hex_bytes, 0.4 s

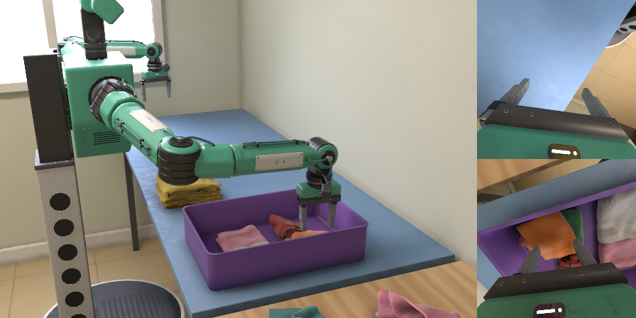R 204 642 1231, -1 100 1, -97 0 -23, 69. L -381 507 2240, 0 100 0, -84 0 -55, 110. Base. Camera 740, -1 34 94, 100 2 0

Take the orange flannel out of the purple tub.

8148A28AE7F78065A9604800800800800800800011800800800
